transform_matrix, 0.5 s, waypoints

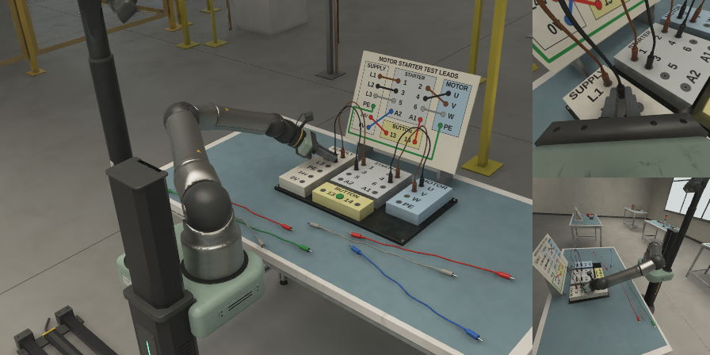R 699 175 909, 59 -58 -57, -71 -71 -1, 12. Base. Camera -710 -1002 1888, 60 63 -49, 70 -71 -7
matrix: 0.397 -0.707 0.585 0.699 -0.404 -0.707 -0.580 0.175 0.824 -0.007 -0.567 0.909; gripper: 0.012
base: 0.000 0.000 0.000

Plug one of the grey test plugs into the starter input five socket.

matrix: 0.402 -0.707 0.581 0.697 -0.409 -0.707 -0.578 0.177 0.819 -0.005 -0.573 0.908; gripper: 0.027
